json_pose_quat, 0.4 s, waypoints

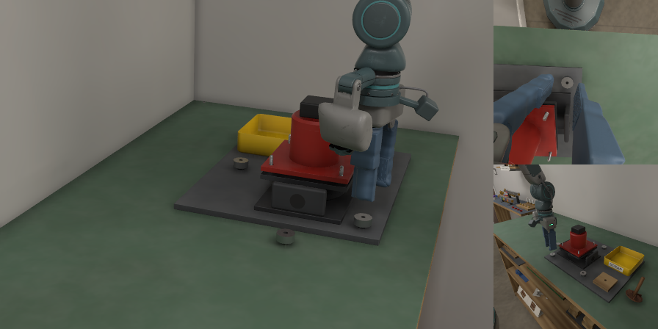R 456 176 77, -1 0 -100, -5 100 0, 38. Camera 40 1086 488, 53 -77 -36, -82 -58 4
{"arm": {"position": [0.456, 0.176, 0.077], "rotation": [0.003, 0.024, -1.000, -0.001], "gripper": 0.038}}

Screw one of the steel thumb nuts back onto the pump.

{"arm": {"position": [0.456, 0.171, 0.022], "rotation": [0.001, 0.024, -1.000, -0.003]}}
